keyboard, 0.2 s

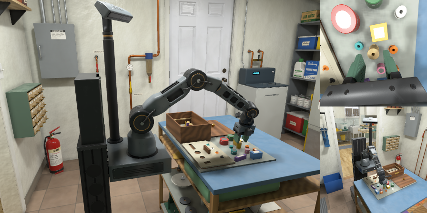R 440 491 1105, -7 97 25, 96 0 27, 41. Base. Camera 561, 0 26 96, 100 1 0

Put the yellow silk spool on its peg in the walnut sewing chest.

> f3 q1
